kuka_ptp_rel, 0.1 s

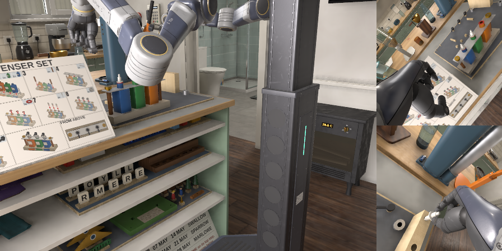R joints 14 82 -74 32 61 -56 19, 763 -186 1047, 0 0 -100, 100 1 0, 0, tips 15 35 124, 18 57 126, 6 44 69, -10 40 61, -21 39 55. L joints 107 69 -54 111 95 -96 -20, 317 425 1155, 0 0 -100, -94 33 0, 22, tips 17 -21 106, 16 -73 108, 6 -43 74, -10 -40 66, -22 -39 60. Torso joints 666. Base. Camera -580 916 1247, 67 -67 -32, -71 -70 -3

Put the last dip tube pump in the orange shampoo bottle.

R: PTP_REL {A1 -0.08, A2 1.92, A3 1.09, A4 0.02, A5 0.31, A6 -2.18, A7 -0.47}
R: GRIP(0.0)
